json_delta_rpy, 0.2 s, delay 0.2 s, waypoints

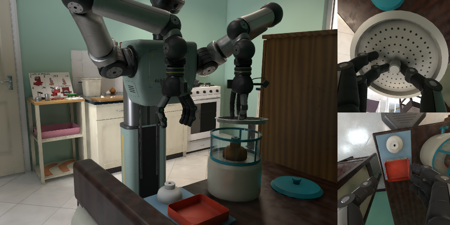R 408 -146 1052, 0 0 -100, 0 100 0, 64, tips 0 -42 145, 23 40 146, 0 40 146, -23 40 146. L 441 115 1051, 0 0 -100, 83 -56 0, 16, tips 0 20 143, 23 -37 146, 0 -14 144, -23 -37 146. Base. Camera 1180 -646 1252, -84 51 -18, 52 85 0

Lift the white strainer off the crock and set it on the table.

{"right": {"position": {"x": 0.5, "y": 0.2, "z": -0.6}, "rotation": {"roll": -0.2, "pitch": 0.3, "yaw": -0.1}, "thumb": {"thumb_x": 0.0, "thumb_y": 0.3, "thumb_z": 0.2}, "index": {"index_x": 0.0, "index_y": 0.4, "index_z": 0.0}, "middle": {"middle_x": 0.0, "middle_y": 0.4, "middle_z": 0.0}, "ring": {"ring_x": 0.0, "ring_y": 0.4, "ring_z": 0.0}}, "left": {"position": {"x": 96.3, "y": 23.0, "z": -10.0}, "rotation": {"roll": 0.0, "pitch": 0.0, "yaw": -0.1}, "grip": 0.02, "thumb": {"thumb_x": 0.0, "thumb_y": -10.8, "thumb_z": -4.0}, "index": {"index_x": 0.0, "index_y": -0.3, "index_z": 0.0}, "middle": {"middle_x": 0.0, "middle_y": 13.6, "middle_z": -5.7}, "ring": {"ring_x": 0.0, "ring_y": 0.4, "ring_z": 0.2}}, "base": {"forward": 0.6, "left": 0.6, "turn_left": 0.0}}
